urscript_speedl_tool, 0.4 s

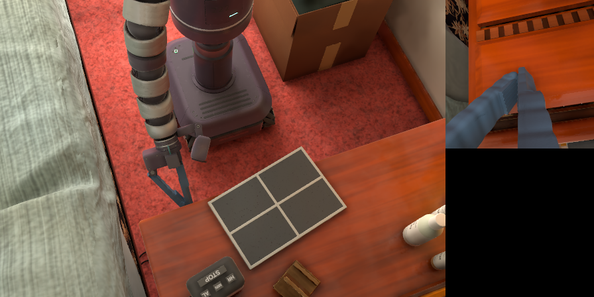R -100 1267 357, 24 68 -69, 95 -1 32, 0. Camera 1364, 0 92 38, 100 0 0

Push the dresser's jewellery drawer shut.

speedl(in_tool([-0.028, 0.000, 0.028, 0.00, 0.00, 0.00]), a=5)
rq_move(254)
